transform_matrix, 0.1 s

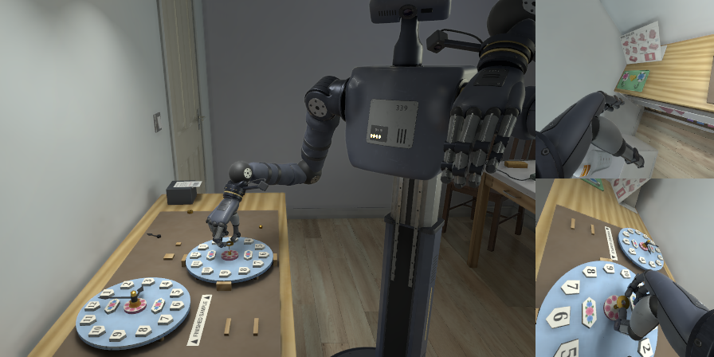R 363 -368 76, 0 8 -100, 100 9 0, 12, tips 18 28 107, 17 65 108, 6 45 64, -10 42 58, -22 41 52. L 475 268 456, 0 0 -100, -100 0 0, 96, tips 15 12 123, 21 -106 124, 4 -106 125, -12 -107 122, -28 -104 102. Base. Camera 1042 403 607, -71 -64 -30, -66 75 -2
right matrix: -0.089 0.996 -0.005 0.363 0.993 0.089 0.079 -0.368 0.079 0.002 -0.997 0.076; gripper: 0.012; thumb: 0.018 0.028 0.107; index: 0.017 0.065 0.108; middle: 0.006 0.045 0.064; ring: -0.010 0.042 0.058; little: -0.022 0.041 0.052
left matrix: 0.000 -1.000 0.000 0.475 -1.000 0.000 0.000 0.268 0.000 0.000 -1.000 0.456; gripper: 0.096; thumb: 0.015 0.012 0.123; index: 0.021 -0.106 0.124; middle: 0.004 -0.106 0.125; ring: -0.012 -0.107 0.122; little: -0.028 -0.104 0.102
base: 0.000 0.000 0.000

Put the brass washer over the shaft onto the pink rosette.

right matrix: -0.090 0.996 -0.004 0.362 0.993 0.090 0.079 -0.369 0.079 0.003 -0.997 0.063; gripper: 0.000; thumb: 0.017 0.031 0.105; index: 0.018 0.060 0.106; ring: -0.011 0.042 0.057; little: -0.021 0.041 0.052
